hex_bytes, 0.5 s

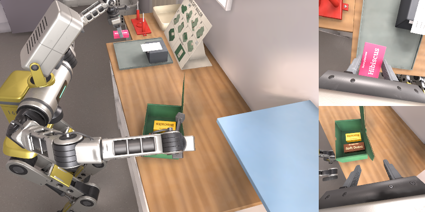R 91 815 634, 22 79 57, 97 -21 -8, 65. L -216 905 1547, 22 97 4, 18 0 -98, 54. Base. Camera 1817, 1 70 71, 100 -2 0

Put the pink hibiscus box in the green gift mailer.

80080080080080080067B7FF8077E980080080087B800800800
